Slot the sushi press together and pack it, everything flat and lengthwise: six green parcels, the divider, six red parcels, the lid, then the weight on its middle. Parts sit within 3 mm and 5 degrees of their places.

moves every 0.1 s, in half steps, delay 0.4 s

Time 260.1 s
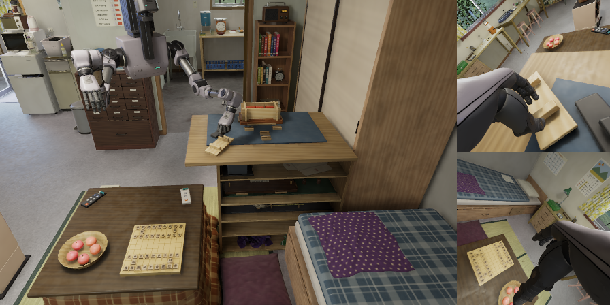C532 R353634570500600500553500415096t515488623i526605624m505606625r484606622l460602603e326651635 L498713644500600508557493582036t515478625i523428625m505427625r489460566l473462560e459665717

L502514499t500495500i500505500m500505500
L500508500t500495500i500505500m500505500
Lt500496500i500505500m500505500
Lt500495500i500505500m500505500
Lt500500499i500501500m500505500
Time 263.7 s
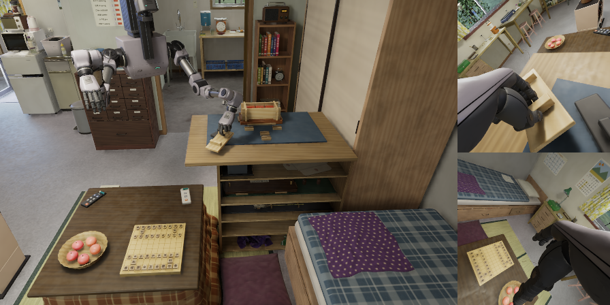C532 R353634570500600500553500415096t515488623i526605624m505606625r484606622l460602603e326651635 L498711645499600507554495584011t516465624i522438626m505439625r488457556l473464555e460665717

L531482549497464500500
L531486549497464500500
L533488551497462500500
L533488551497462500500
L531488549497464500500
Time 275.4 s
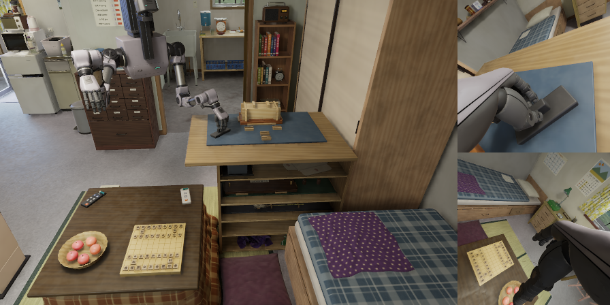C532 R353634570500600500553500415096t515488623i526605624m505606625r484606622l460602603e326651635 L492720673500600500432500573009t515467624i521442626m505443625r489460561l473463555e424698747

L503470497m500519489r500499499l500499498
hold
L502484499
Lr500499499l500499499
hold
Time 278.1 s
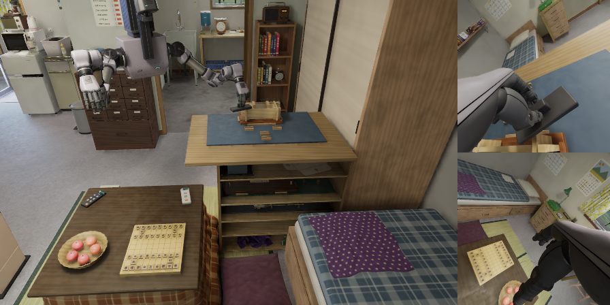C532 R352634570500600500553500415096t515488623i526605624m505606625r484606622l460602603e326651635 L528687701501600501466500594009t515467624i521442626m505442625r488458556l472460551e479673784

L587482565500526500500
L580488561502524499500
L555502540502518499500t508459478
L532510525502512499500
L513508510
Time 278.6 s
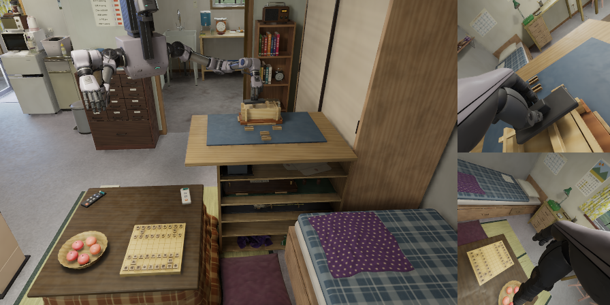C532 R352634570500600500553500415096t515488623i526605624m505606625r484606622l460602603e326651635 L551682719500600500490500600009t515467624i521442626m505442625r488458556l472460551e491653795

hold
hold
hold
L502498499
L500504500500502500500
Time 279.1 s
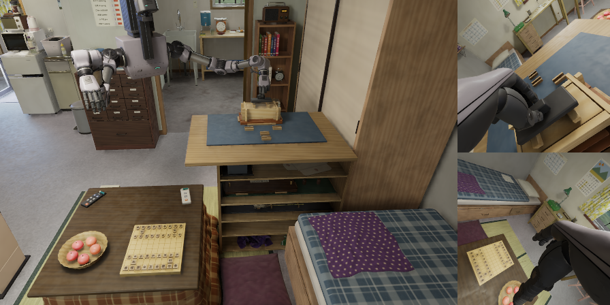C532 R352634570500600500553500415096t515488623i526605624m505606625r484606622l460602603e326651635 L562685727500600500502500600009t515467624i521442626m505442625r488458556l472460551e494650786

L500508500
L500506500
L502504499
L503504500
hold
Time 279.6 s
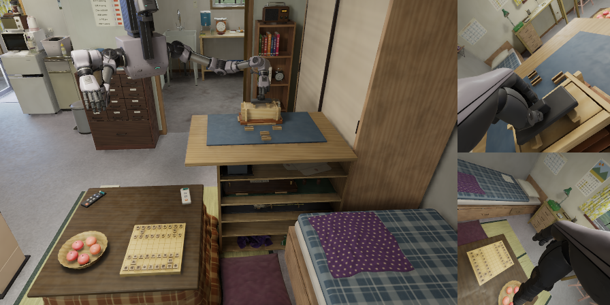C532 R352634570500600500553500415096t515488623i526605624m505606625r484606622l460602603e326651635 L562686727500600500503500600009t515467624i521442626m505442625r488458556l472460551e494651786

hold
hold
L500494500
hold
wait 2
L500494500
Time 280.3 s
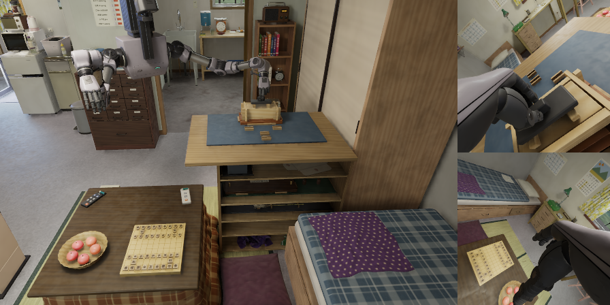C532 R353634570500600500553500415096t515488623i526605624m505606625r484606622l460602603e326651635 L562688727501600500503500600009t515466624i521442626m505443625r488458556l472460551e493652785

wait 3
L502500499t505470487i499518493m500513493
Lt501491497i500505498m500504498
Lt500501500i500499500m500499500
hold
Li500499500m500499500
Lt500500499i500499500m500499500
Lt500502500i500497500m500497500
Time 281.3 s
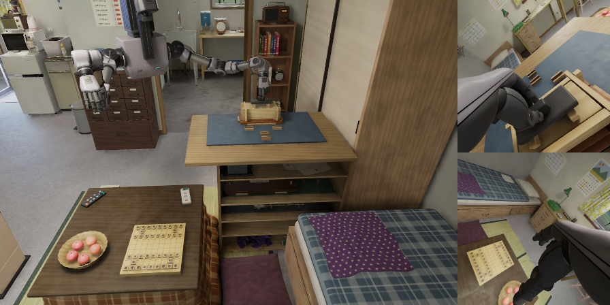C532 R352634570500600500553500415096t515488623i526605624m505606625r484606622l460602603e326651635 L562688727501600500503500600011t515468625i521441626m505442625r488458556l472460551e493652785

Lt500505499i501493499m500494499r500501503l500501503
Lt500508500i501491499m500491500r500501505l500501504
Lt500505500r500501505l500501505
Li500497500r500501506l500501505
Lr500501505l500501504
Lt500499500r500501504l500501503
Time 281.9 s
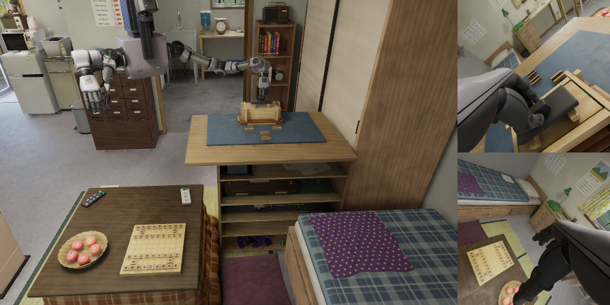C532 R353634570500600500553500415096t515488623i526605624m505606625r484606622l460602603e326651635 L562687727501600500503500600021t515472624i522435626m505437625r488458557l472461552e493652785

hold
Ll500500501
hold
hold
hold
hold
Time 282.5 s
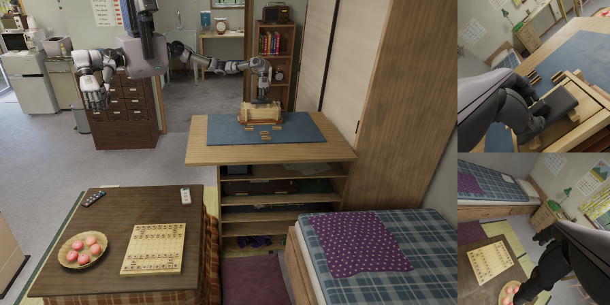C532 R353634570500600500553500415096t515488623i526605624m505606625r484606622l460602603e326651635 L562688727501600500503500600030t516476624i522431625m505431625r489460566l473462559e493652785

L498500501
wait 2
L500498500
L500492500t499504500i500496500m500496500
L500482500t499507500i501493500m500493500
L500458500t500510500i501490500m500490500
L500436500t500511500i501490500m500489500
L501426502t500512500i501489500m500489500
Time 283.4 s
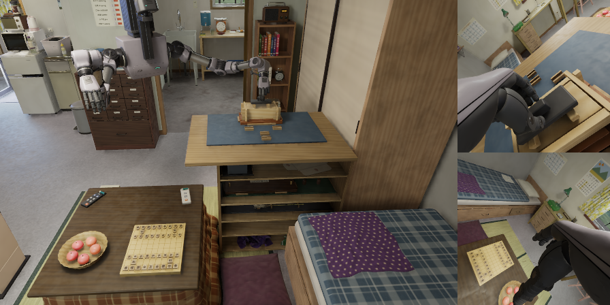C532 R353634570500600500553500415096t515488623i526605624m505606625r484606622l460602603e326651635 L562688727501600500503500600030t516476624i522431625m505431625r489460566l473462559e493651786

L500428500t500511500i501490500m500490500
L500444500t500507500
L500464500
L500484500
hold
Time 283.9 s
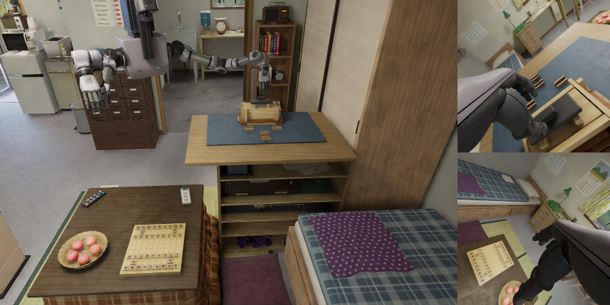C532 R353634570500600500553500415096t515488623i526605624m505606625r484606622l460602603e326651635 L562677727501600500503500600053t515487625i524419625m505419625r489460566l473462559e495647786

hold
hold
hold
hold
hold
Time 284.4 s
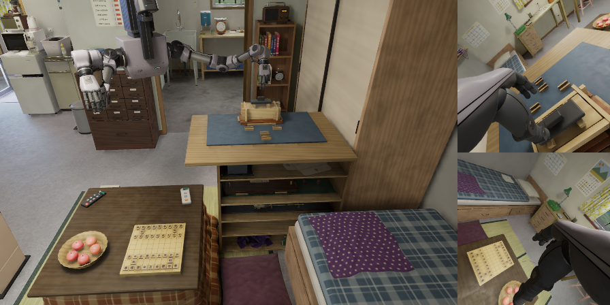C532 R353634570500600500553500415096t515488623i526605624m505606625r484606622l460602603e326651635 L562666727501600500503500600070t515496625i524411625m505411625r489460566l473462559e497644784

hold
hold
hold
hold
hold
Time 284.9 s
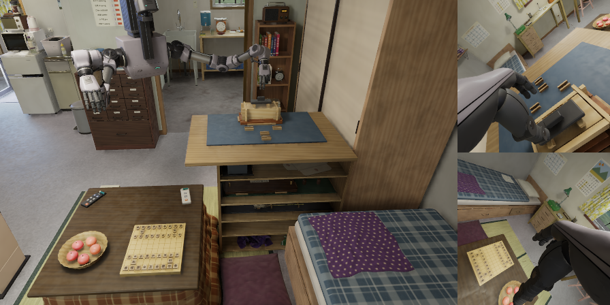C532 R353634570500600500553500415096t515488623i526605624m505606625r484606622l460602603e326651635 L562666727501600500503500600070t515496625i524411625m505411625r489460566l473462559e496644784

hold
hold
hold
hold
hold
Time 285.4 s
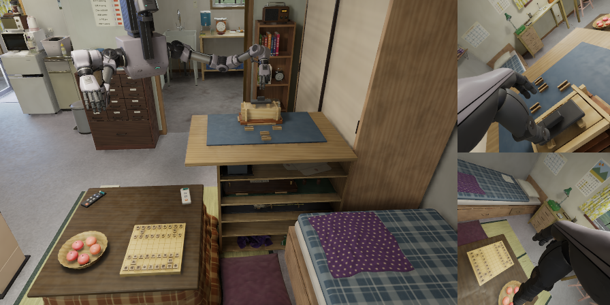C532 R353634570500600500553500415096t515488623i526605624m505606625r484606622l460602603e326651635 L562666727501600500503500600070t515496625i524411625m505411625r489460566l473462559e496644784

done
